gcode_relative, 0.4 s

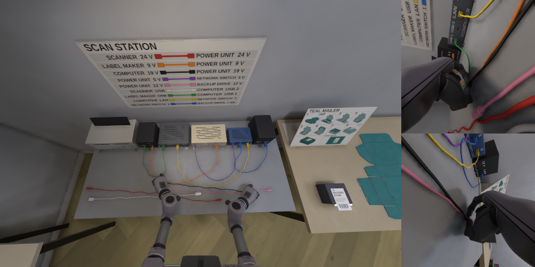R 211 -327 4, -14 -62 -77, 91 -38 14, 0, tips 14 44 108, 23 64 108, 5 44 68, -11 40 60, -27 37 55. L 285 282 4, 6 64 -77, -99 -8 -14, 0, tips 15 -42 107, 22 -63 109, 5 -45 63, -12 -43 56, -28 -40 51. Base. Head 0 66. Camera 220 0 935, 41 0 -91, 0 -100 0

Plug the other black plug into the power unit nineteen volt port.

T1 G91 G1 X-0.2 Y-0.2 Z6.1 A0.0 B0.0 C0.0 S0.4
T1 M100 (middle) 0.0 0.1 -3.0
T1 M100 (ring) -0.1 1.4 -2.8
T1 M100 (little) -0.1 1.1 -2.3
T2 G91 G1 X0.5 Y0.9 Z6.5
